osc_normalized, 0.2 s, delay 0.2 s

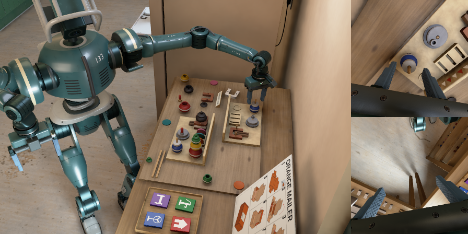R 392 -278 261, 0 0 -100, 0 100 0, 110. L 387 661 96, 1 -1 -100, -24 -97 1, 56. Base. Camera 1287 -308 1088, -65 39 -65, 53 85 -2

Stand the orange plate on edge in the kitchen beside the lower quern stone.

[0.000, 0.000, 0.000, 0.000, 0.000, 0.000, -1.00, 0.204, -0.231, 0.050, -0.034, -0.148, 0.089, -0.02, 0.000, 0.000, 0.000]
